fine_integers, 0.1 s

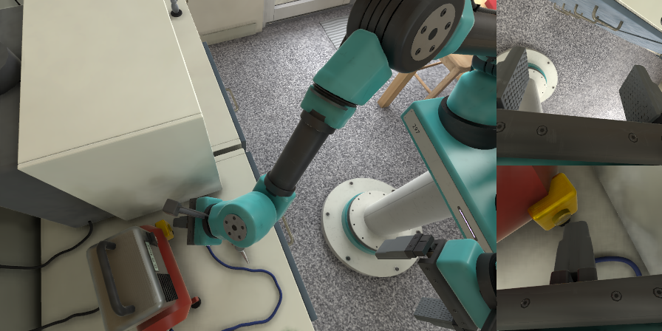R 850 9 844, 75 -22 -62, -18 -97 14, 0. L 487 193 1004, 41 -13 -90, 38 -87 30, 94. Camera 726 149 1415, -8 -41 -91, -98 18 0
85030,903,84393,26529,-1488,12585,0,48674,19326,100377,27857,6562,5508,9400

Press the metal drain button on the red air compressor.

85777,1191,84392,26527,-1485,12610,48,48677,19327,100372,27855,6562,5505,9400
